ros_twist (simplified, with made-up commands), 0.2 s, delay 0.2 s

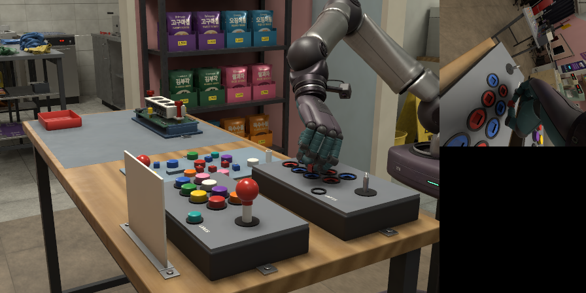R 550 169 61, 38 1 -93, -6 100 -1, 4, tips 18 33 107, 19 59 108, 6 43 72, -10 41 64, -21 39 58. Camera 1038 922 363, -36 -89 -28, -92 38 -1

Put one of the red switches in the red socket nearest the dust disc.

twist: {linear: {x: -0.008, y: 0.007, z: -0.004}, angular: {x: -0.02, y: 0.02, z: 0.04}}
gripper: {position: 0.002}
thumb: {thumb_x: 0.000, thumb_y: 0.000, thumb_z: 0.000}
index: {index_x: 0.000, index_y: 0.000, index_z: 0.000}
middle: {middle_x: 0.000, middle_y: 0.000, middle_z: 0.000}
ring: {ring_x: 0.000, ring_y: 0.000, ring_z: 0.005}
little: {little_x: 0.000, little_y: 0.000, little_z: 0.000}
